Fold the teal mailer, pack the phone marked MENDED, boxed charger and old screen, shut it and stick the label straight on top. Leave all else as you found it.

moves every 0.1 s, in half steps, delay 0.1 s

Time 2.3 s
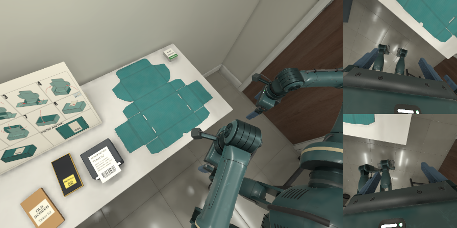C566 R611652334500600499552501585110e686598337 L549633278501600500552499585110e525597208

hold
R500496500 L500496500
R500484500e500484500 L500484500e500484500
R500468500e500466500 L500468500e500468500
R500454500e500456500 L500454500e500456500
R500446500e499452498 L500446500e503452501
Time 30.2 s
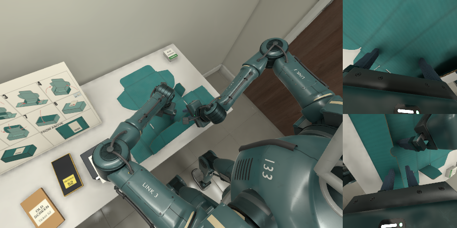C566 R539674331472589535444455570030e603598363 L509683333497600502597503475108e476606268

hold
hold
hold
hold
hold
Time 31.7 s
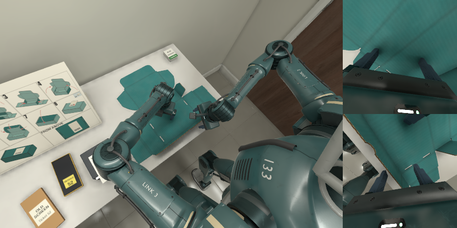C566 R554674326488597522466475591076e614601365 L509683333498600501597502474109e476606268

R555526552479530492500
R551530553479530492500
R548530555479530492500
R544528557481530493500
R525518563489532496500
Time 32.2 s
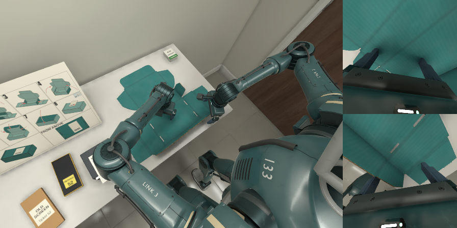C566 R568680340498600505491495599110e635601366 L509683333498600501597502474109e476606268

R500508566496534500500
R473500561500536500500
R457500549500536500500
R441500521500536500500e445502506
R436500490500536500500
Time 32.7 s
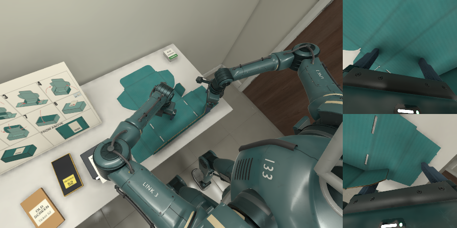C566 R567683355500600500522500597110e638602365 L509683333498600501597502474109e476606268

R446500464503536501500
R468502445501538502500
R493504437500538500500
R504504438500534500500
R506502462500520500500
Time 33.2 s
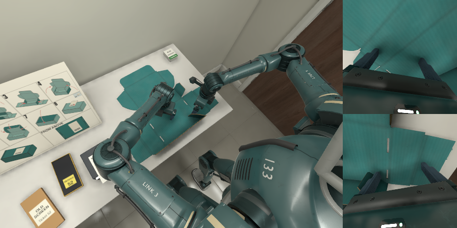C566 R557683345500600501553500585110e626605365 L509683333498600501597502474109e476606268

R500500485501508502500
R477498489503512507500
R454496482508520512500
R444498480513524514500e451508494
R449506480513524514500
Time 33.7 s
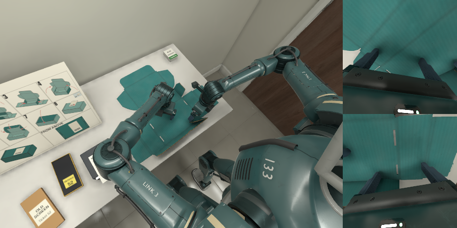C566 R553682338496600504567500575110e622607365 L509683333498600501597502474109e476606268

R464520484511520508500
R482530489505516502500 L500524496
R493522494503510501500 L500514496
R496520500502504499500 L498498492
L491476476501496506500
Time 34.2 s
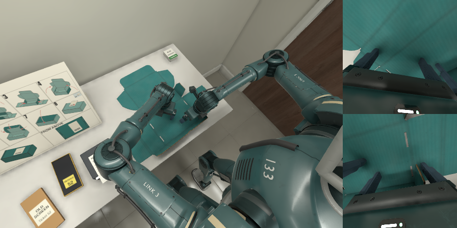C566 R546684334490599513578500563108e615611363 L509683333497600501596503474109e476606268

L480454457502490504500
R498518501 L477442436502488499500e452458441
L482448424499488498500
L489468448
hold
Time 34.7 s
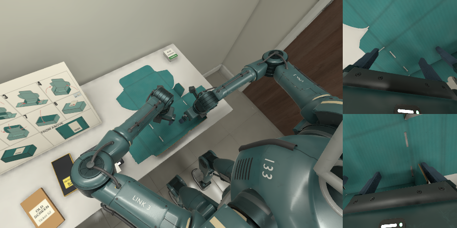C566 R545684333490599513578500563109e614611363 L505672320496600501598504481110e467599257

L500500500499500498500
hold
L497500495
L495484460499494498500
L495466423499490498500
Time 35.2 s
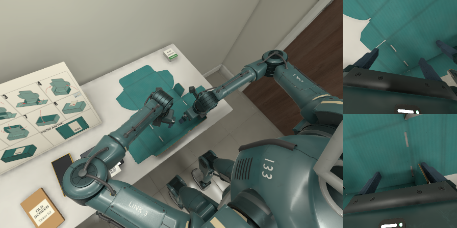C566 R545684333490599513578500563109e614611363 L505671317496600501598504482110e466598255

L495462403498488496500
L497472398498486496500
L497490395498486496500
L497512398498488496500
L494546421498492496500e493510428
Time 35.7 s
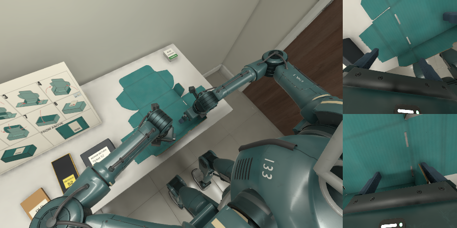C566 R545684333490599513578500563109e614611363 L504663293498600501600502493110e459594233

L491574453499494498500
L481586493
L469578523498496501500
L456548529500488500500
L452518525500478500500
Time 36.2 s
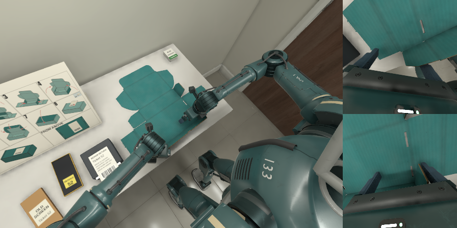C566 R545684333490599513578500563109e614611363 L500680284500600500600500498110e459601225

L454504535500470500500
L467502553500468500500
L499500564500468500500
L528500564500470500500e512510567
L550500545500470500500e513508560
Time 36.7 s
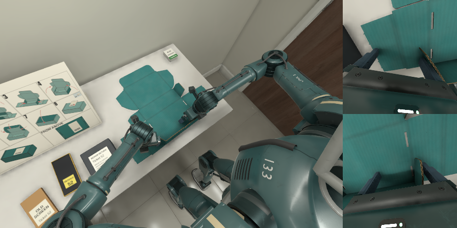C566 R545684333490599513578500562109e614611363 L492682294500600500597500523110e460603231

L559502523500470500500e512512545
L565502498500470500500e508514527
L561502485500472500500
L538500487502482499500
L517500499501492497500
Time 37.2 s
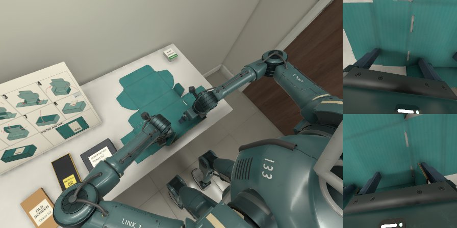C566 R545684333490599513578500562109e614611363 L507682299499600500588501548110e463606242

L516496530
L521494559
L499494578499506498500
L465496580501508497500
L433498573501510497500e507490521
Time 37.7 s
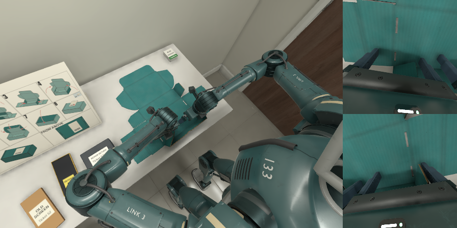C566 R545684333489599513578500562109e614611363 L511681308500600500587500550110e466607251

L416500561503512496500e502490508
L414502538503512496500e495490494
L419504516502510499500
L443516505502506499500
L470528501
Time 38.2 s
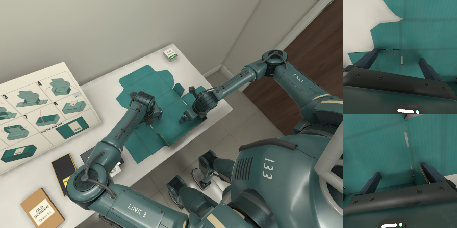C566 R545684333490599513578500562109e614611363 L492681321503600501591497541110e466605252

L488524499
hold
hold
L497508499
hold
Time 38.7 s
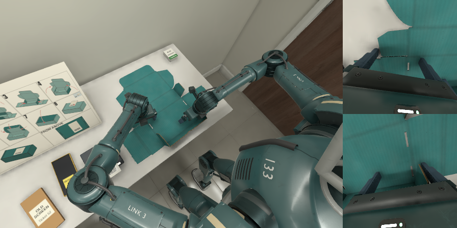C566 R545684333489599513578500562109e614611363 L488684321503600501591497541109e466606251

hold
L502506508500502500500
L507504514
L507502514
L504500509
L506492508
L506482508
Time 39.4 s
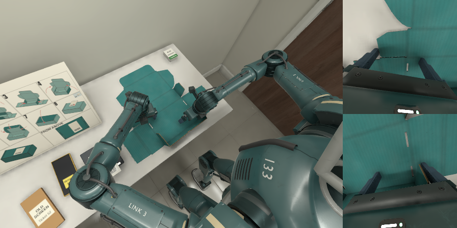C566 R545684333490599513578500562109e614611363 L488684322502600501591498540110e467606253

L511472508
L514464511
L521460517
L527462520
L534466526
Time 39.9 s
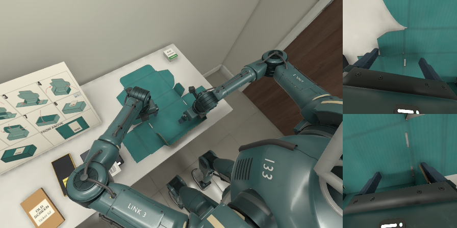C566 R544684333490599513579500562109e614611363 L489677324502600501591498541110e466603254

L540472530502502495500
L551486538507502490500e514494531
L560500543510504484500e515504528
L563512546510504480500e516520521
L560528543511504477500e517532517
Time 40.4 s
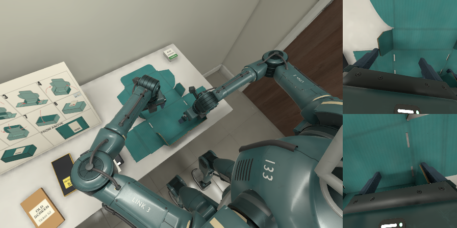C566 R545684333489599513579500562109e614611363 L498667331502600504591496541110e469599260

L547548533511504477500
L533562524510504478500
L523566516510502478500
L521538517512500483500
L511524508508500489500
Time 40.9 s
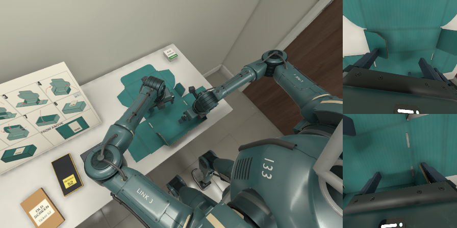C566 R545684333490599513579500562109e614611363 L509675340516598512590480538110e473607264

L501506502502500495460
L485480492491494500460
L467464482480486505460
L442478476475482507460
L426504475473480508460
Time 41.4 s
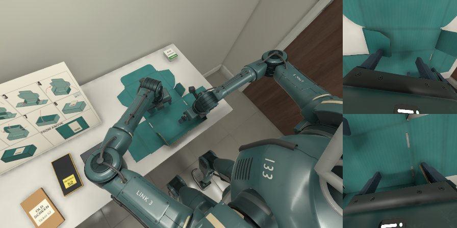C566 R545684333490599513579500562109e614611363 L507674338518598510588480544087e472607263

L423522476473480508460
L430528478475482507461e507498510
L446532479480486505500e507502510
L461530483485490505500
L482520489
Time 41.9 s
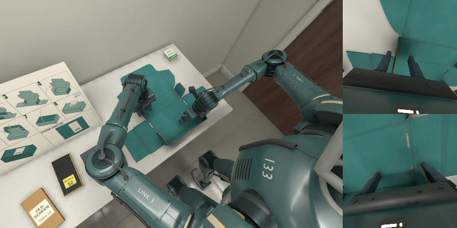C566 R545684333490599513579500562109e614611363 L490678332512599490580497560042e473606265

L494508496496498502500
hold
L499502503500500500470
hold
hold
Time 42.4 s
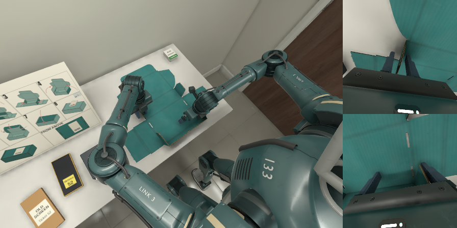C566 R545684333490599513579500562109e614611363 L487680330511598486578500562028e474607265

hold
hold
hold
hold
L495502498
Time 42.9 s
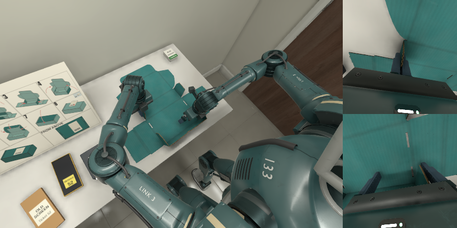C566 R544684333489599513578500562109e614611363 L488680331511599487579499562002e474607266

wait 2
R508504518496500491460 L495498498510498511500
R511490533489500485460 L496494495520498519500
R508476545485502483460 L499492494526500523500
R501466544481500482460 L504492494527500520500
R492472550479500483460 L505492496527500520500
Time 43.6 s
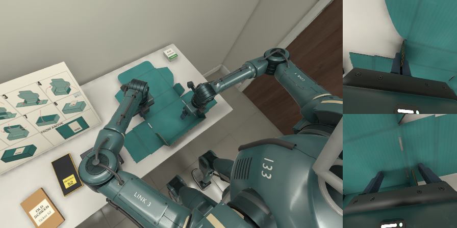C566 R546682339497600506578499562090e615608364 L488679330500600498578501562002e470605260

R486484555480500485460 L505494496527500520500e482486471
R479494554480500485460 L505494496528502522500
R472496548482500486467 L506496493528500522500
R473500541485500487500 L506496493528500522500
R474500534487500491500 L506498493528500522500
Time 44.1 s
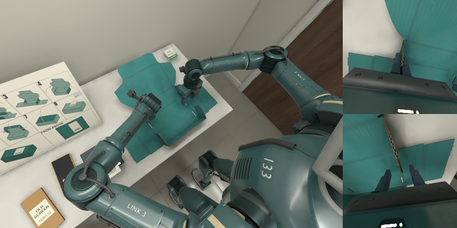C566 R541678352511598487578499562045e609607363 L489677328482596522578500562002e465602252

R478502528489502492500 L506498493528500522500
R482502522492502493500 L506496495525502521500
R491502513 L503498496517502512500
R498500505 L500500500507500506500
R501500502500500500500
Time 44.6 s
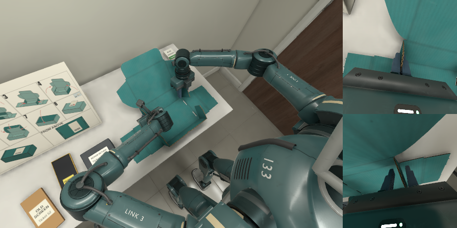C566 R536678358518596477579500562030e599608359 L490676327467584542578500562002e464605247

R500500500500500500470
hold
hold
hold
hold
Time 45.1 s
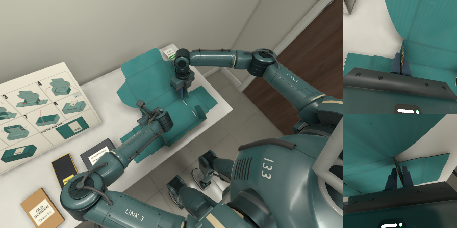C566 R537678358518596477579500562012e599608359 L490676327466584542578500562002e464605247

hold
R501502502
Re500492500
hold
hold
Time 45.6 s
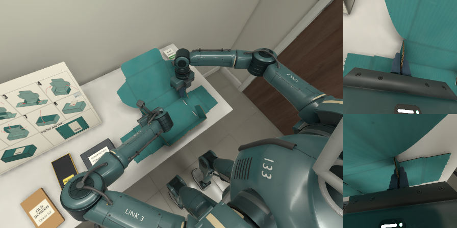C566 R536678358518596477579500562002e599607359 L490676327467584542578500562002e464605247

hold
L497500499501500502538
hold
L500500500
R500500500
hold
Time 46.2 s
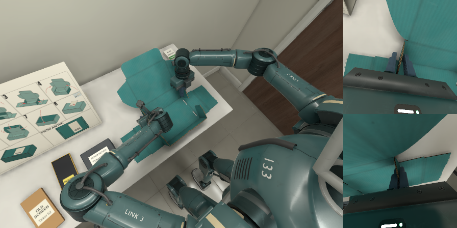C566 R536678358518596477579500561002e599607359 L490676327466584543578500562024e464605247

hold
hold
hold
R502502499507498506500 L511496486504500503510
R503504496520498515500 L530488460510500507500e495502485
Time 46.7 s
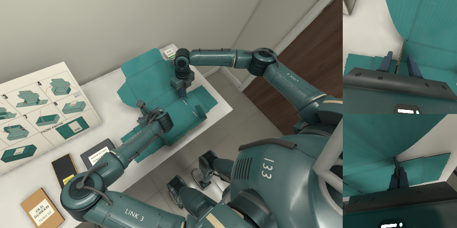C566 R536678358518596477579500562002e599607359 L490676327466584543578500562040e464605247

R506504495528500522500 L543484440513500509500e494508478
R506504493531500523500 L548484433515500513500e499516483
R506506493531498523500 L550494432515500513500e504528489
R506508493531498523500 L549502435514498511500e509538496
R506508495528500522500 L534510460511498508494e510534502
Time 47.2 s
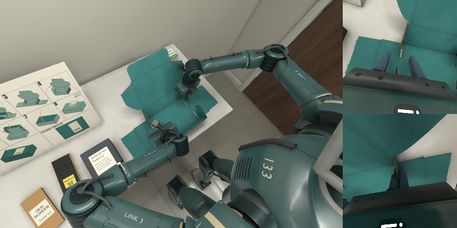C566 R538679357499600502578500562002e610605363 L502673311458574553579500562050e464609243

R506508493528500522500 L506516499e508516507
R504510494530500521500 L483520530501500502487e502500508
R505510496530500521500 L470514540e499492507
R505510496528498522500 L468510541500500500490
R503512496528498522500 L469512539
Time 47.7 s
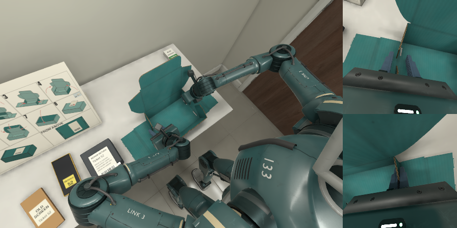C566 R539680356478593528579500562002e618605365 L501676314456570555578500562029e465612245

R501510497523500516500 L476520529500500500492
R499506498511500508500 L489524514
R500504500 L498522501
hold
hold
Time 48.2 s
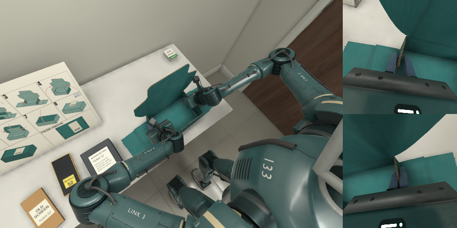C566 R539681355468586539578500562002e621609364 L497680319456571555578500563018e465613245

L501510497501502502482
L501510497
hold
hold
hold
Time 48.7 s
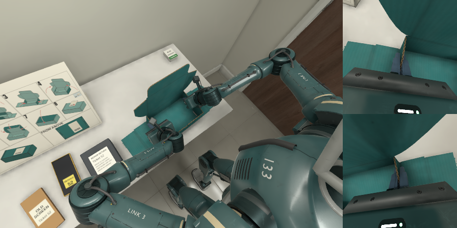C566 R539681355468586539578500562002e621609364 L497680319456571555578500562002e465613245

hold
R501504502500502500523
hold
R499502503500500500500
hold
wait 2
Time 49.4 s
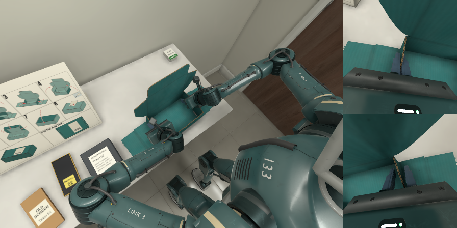C566 R539681355469586539578500562025e621609364 L497680319456571555578500562002e465613245

R504484494495500498500
R512452483485498496500e512466507
R524428480477496493540e530446512
R539420484469496490540
R560436496464496490540
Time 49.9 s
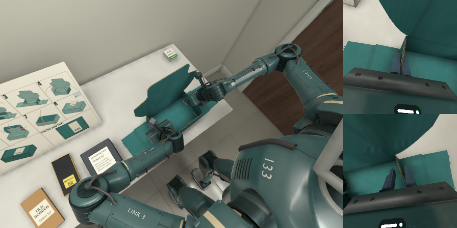C566 R543670352471591528577505563033e628600366 L497680319456571555578500562002e465613245

R582464519464496490540
R589502536464496490533
R584536543464496490500
R567558539467498491500
R550568532472498493500
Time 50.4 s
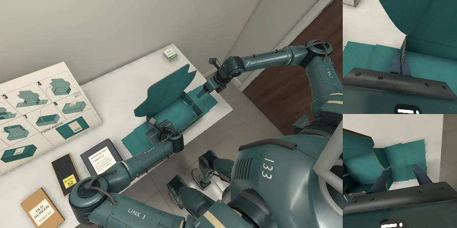C566 R562667358478598500576517562074e647597364 L497680319457571555578500562002e465613245

R532566522482498495500
R514558511e497514499
R504542503
R501518502500500500500
R500504500
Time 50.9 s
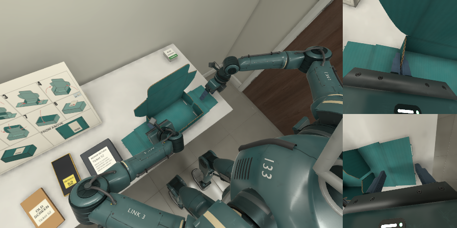C566 R569682363481597486576523560080e650602363 L497680319457571555578500562002e465613245

hold
hold
hold
R497500504500498500500 L500510496505500497500
R492498506500496500500 L498510496510500493500
R485496500 L500510496508500494500
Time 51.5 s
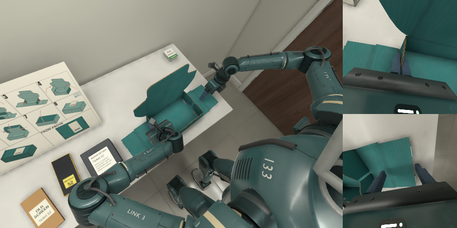C566 R569682363482597486576523561080e650602363 L497680319458571556578498562002e465613245

R482494489500500500488
R486486489503500496500 L501510497501500502500
R490476493507500492474 L501510497498500505500
R483470488508500489500 L504510500499500507500e506504517
R481470482510500489478 L505510502500502504500
